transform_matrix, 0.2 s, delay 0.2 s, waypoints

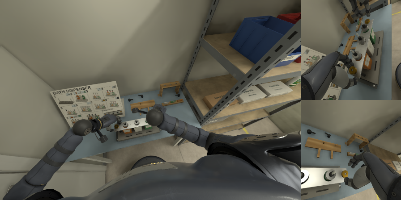R 394 -118 176, 0 0 -100, 86 -52 0, 38, tips 15 21 124, 24 73 125, 6 73 125, -10 40 66, -21 39 59. L 397 147 139, 0 -1 -100, -66 75 0, 38, tips 15 -20 125, 23 -73 125, 6 -73 125, -10 -40 66, -21 -39 60. Base. Camera 120 -17 763, 56 -13 -82, -23 -97 0
right matrix: 0.515 0.857 0.003 0.394 0.857 -0.515 -0.001 -0.118 0.001 0.003 -1.000 0.176; gripper: 0.038; thumb: 0.015 0.021 0.124; index: 0.024 0.073 0.125; middle: 0.006 0.073 0.125; ring: -0.010 0.040 0.066; little: -0.021 0.039 0.059
left matrix: -0.748 -0.664 -0.003 0.397 -0.664 0.748 -0.006 0.147 0.006 -0.003 -1.000 0.139; gripper: 0.038; thumb: 0.015 -0.020 0.125; index: 0.023 -0.073 0.125; middle: 0.006 -0.073 0.125; ring: -0.010 -0.040 0.066; little: -0.021 -0.039 0.060
base: 0.000 0.000 0.000

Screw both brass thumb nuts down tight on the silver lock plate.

right matrix: 0.511 0.860 0.003 0.392 0.860 -0.511 -0.001 -0.121 0.001 0.003 -1.000 0.164; middle: 0.006 0.074 0.125; little: -0.021 0.040 0.059
left matrix: -0.748 -0.664 -0.003 0.397 -0.664 0.748 -0.006 0.147 0.006 -0.003 -1.000 0.138; gripper: 0.039; ring: -0.010 -0.040 0.064; little: -0.022 -0.040 0.059
